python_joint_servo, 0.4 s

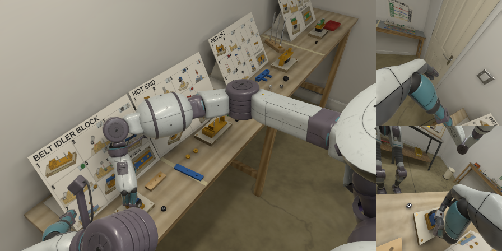R joints 107 27 -84 73 115 -82 -81, 760 -30 70, 0 -3 -100, -56 83 -2, 4, tips 24 38 133, 27 72 134, 9 54 88. L joints 77 50 -11 129 41 -110 116, 698 343 424, 66 -44 -61, -42 -89 19, 119, tips 21 14 152, 30 -130 154, 6 -130 154. Torso joints 423. Base. Camera 294 543 1017, 31 -69 -65, -91 -41 0
right.servo_j([1.864, 0.476, -1.464, 1.280, 2.014, -1.429, -1.416])
right.gripper.move(0.004)
right.move_thumb(0.024, 0.038, 0.133)
right.move_index(0.027, 0.072, 0.134)
right.move_middle(0.009, 0.054, 0.088)
left.servo_j([1.349, 0.878, -0.188, 2.246, 0.718, -1.922, 2.025])
left.gripper.move(0.119)
left.move_thumb(0.021, 0.014, 0.152)
left.move_index(0.030, -0.130, 0.154)
left.move_middle(0.006, -0.130, 0.154)
torso.move(0.423)
base.move(0.000, 0.000, 0.000)

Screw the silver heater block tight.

right.servo_j([1.901, 0.661, -1.566, 1.575, 1.803, -0.925, -0.633])
right.gripper.move(0.000)
right.move_thumb(0.025, 0.044, 0.131)
right.move_index(0.028, 0.067, 0.133)
right.move_middle(0.009, 0.054, 0.081)
left.servo_j([1.345, 0.879, -0.189, 2.246, 0.716, -1.921, 2.026])
torso.move(0.424)
